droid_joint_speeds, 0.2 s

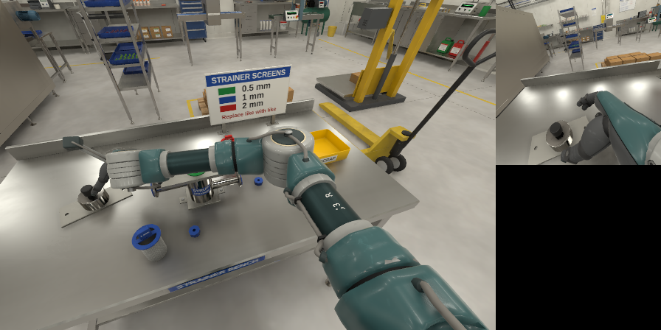R joints 85 8 -93 85 -146 53 -52, 632 231 109, 19 70 -69, 97 -25 1, 88, tips 15 -5 124, 23 98 125, 6 98 125, -10 40 65, -21 39 60. Torso joints 670. Base. Camera 133 -27 517, 70 -23 -68, -31 -95 0

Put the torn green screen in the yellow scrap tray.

[0.00, 0.00, 0.00, 0.00, 0.00, 0.00, 0.00, 0.08, 0.000, 0.000, 0.000, 0.000, 0.000, 0.000, 0.000, -0.015, -0.002, 0.000, 0.000, 0.000, 0.000, 0.000, 0.000, 0.000, 0.000, 0.000, 0.00]
